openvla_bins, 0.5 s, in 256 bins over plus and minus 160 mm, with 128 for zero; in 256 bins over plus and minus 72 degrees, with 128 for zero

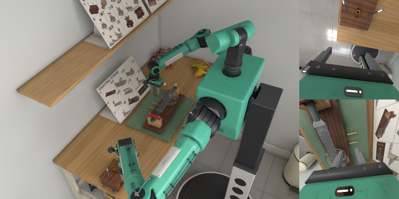R 38 -55 1967, 6 72 69, -86 -32 40, 40. L -98 367 1475, 6 72 69, 50 -62 60, 110. Base. Camera 1483, -6 -72 -69

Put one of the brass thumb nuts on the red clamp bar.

133 110 191 124 84 85 92 128 128 128 128 128 128 255 128 128 128
